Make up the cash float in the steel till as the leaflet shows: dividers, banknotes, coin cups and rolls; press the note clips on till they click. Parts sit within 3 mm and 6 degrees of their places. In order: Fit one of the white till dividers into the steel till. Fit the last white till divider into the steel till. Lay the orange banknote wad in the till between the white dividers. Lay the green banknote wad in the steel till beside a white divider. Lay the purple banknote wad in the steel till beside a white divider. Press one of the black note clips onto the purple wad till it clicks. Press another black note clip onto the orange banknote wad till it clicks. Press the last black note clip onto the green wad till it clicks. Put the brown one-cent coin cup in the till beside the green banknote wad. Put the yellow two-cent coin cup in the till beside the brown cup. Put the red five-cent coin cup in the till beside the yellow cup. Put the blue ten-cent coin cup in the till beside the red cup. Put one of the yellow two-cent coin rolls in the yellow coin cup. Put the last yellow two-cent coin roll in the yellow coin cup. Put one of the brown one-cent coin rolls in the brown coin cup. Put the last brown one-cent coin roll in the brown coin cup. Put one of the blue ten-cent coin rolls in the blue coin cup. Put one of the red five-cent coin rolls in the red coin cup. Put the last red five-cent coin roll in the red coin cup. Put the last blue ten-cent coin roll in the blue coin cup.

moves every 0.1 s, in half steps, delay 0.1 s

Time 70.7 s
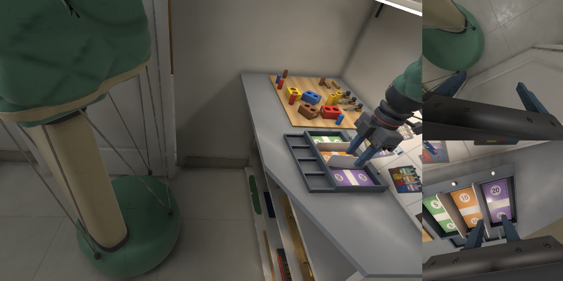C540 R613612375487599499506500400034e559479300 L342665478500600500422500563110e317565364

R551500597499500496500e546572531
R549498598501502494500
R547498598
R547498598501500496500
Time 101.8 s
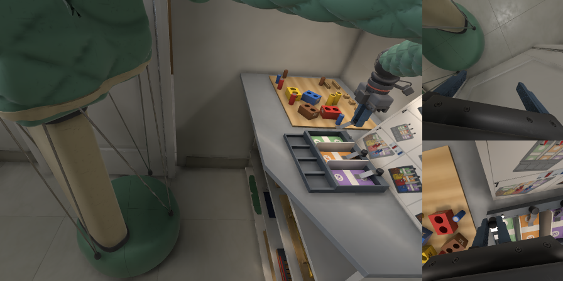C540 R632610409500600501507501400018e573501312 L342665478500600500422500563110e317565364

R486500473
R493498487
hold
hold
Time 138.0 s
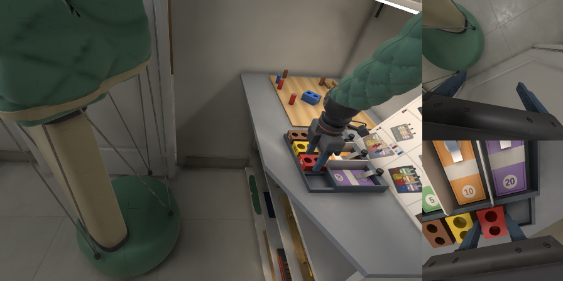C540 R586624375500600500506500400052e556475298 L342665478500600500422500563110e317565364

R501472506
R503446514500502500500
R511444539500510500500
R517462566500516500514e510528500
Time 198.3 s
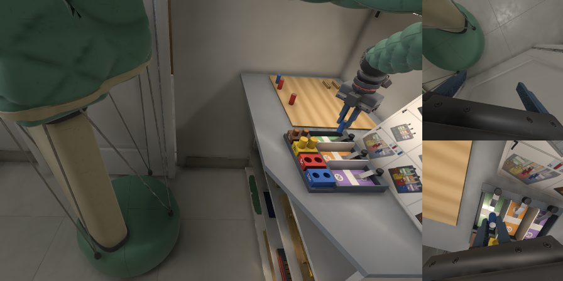C540 R613606399500600500556500417017e563490301 L342664478500600500422500563110e317565364

R447494410
R447496410e439440456
R447498410
R450500415
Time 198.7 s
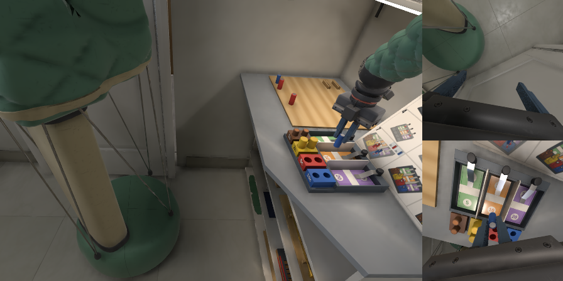C540 R601605379500600500556500417017e550476292 L342664478500600500422500563110e317565364

R453502420
R460506433
R467512446e468476485
R477512464
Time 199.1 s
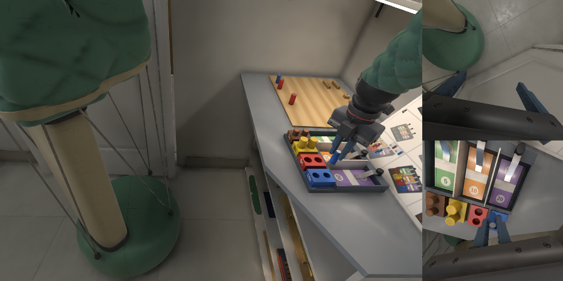C540 R593607364500600501556500417017e541467288 L342665478500600500422500563110e317565364

R486506476
R493502489
hold
hold
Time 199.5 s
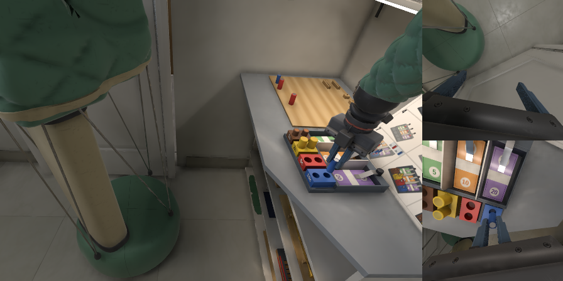C540 R591609360500600500556500417017e539466287 L342665478500600500422500563110e317565364

R499496504
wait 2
R501498504
R503498505
hold
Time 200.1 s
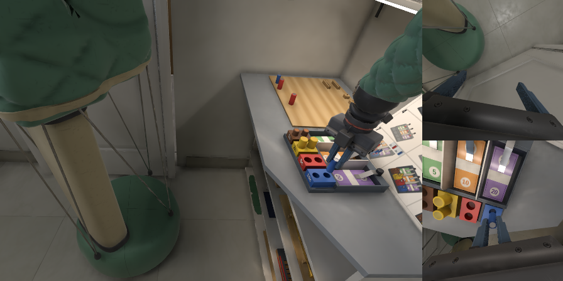C540 R591609360500600500556500417017e539466287 L342665478500600500422500563110e317565364

hold
hold
R498506500
R498514500
R498516502
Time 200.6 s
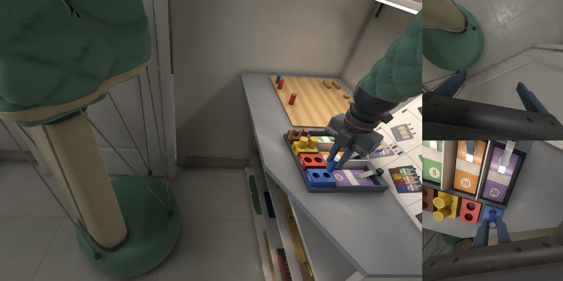C540 R591610360500600500556500417017e540467288 L342665478500600500422500563110e317565364

R498516502
R500518502
R500518502
R498520502
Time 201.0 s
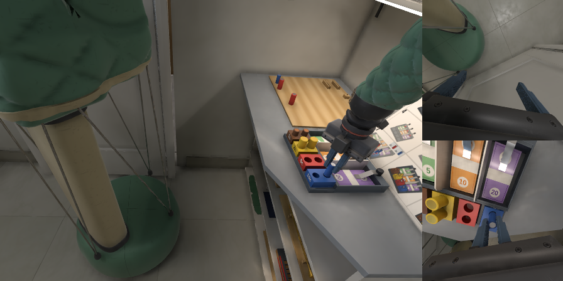C540 R591614360500600500556500417017e543469289 L342665478500600500422500563110e317565364

R498522502
R501518504
R501510504
hold
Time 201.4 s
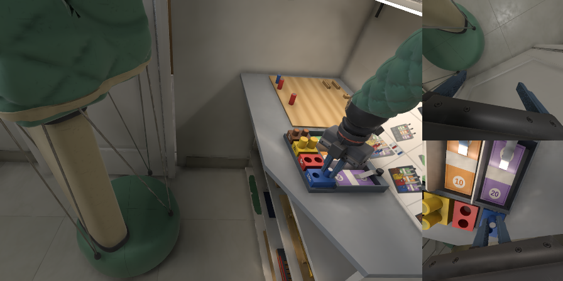C540 R591619360500600500556500417017e545471290 L342665478500600500422500563110e317565364

hold
R498500502500500500510
R498500502500500500506
hold
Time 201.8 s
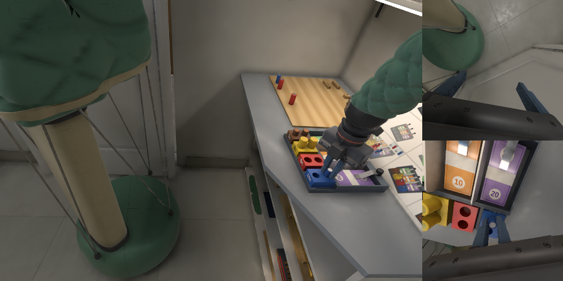C540 R591619360500600500556500417017e545471290 L342665478500600500422500563110e317565364

hold
R498482502
R499456506e477486487
R501444522
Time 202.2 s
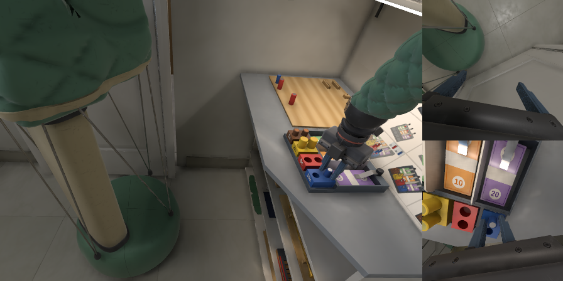C540 R591617360500600500556500417023e543469289 L342664478500600500422500563110e317565364

R500454547
R502470573500500500515
R505482595
R506490607
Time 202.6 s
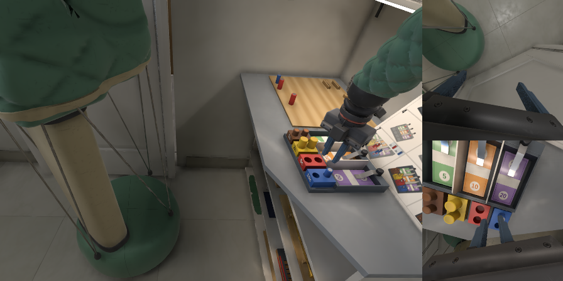C540 R591608372500600501556500417034e546472291 L342665478500600500422500563110e317565364

R504494608
R503496612
R502498608
R502500608
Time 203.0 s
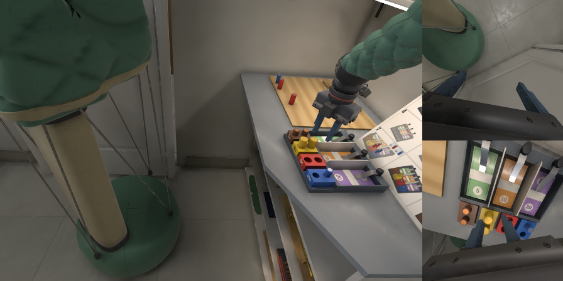C540 R592608395500600500555500417038e559485298 L342665478500600500422500563110e317565364

R504502608500500500500
R504504608
R504504608
R504502608
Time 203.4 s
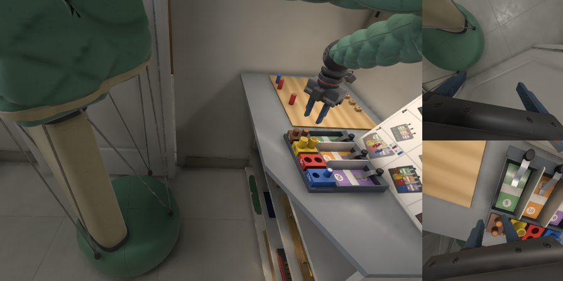C540 R593609418500600500555500417038e572501310 L342665478500600500422500563110e317565364

R504502606
R504504606
R502504608e547564582
R502502606e541562583
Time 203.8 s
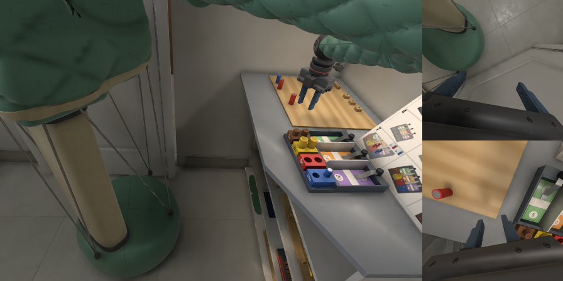C540 R595610441500600500555500417038e582516325 L342665478500600500422500563110e317565364

R504500606e538558584
R500504592
R503500575
R500498555
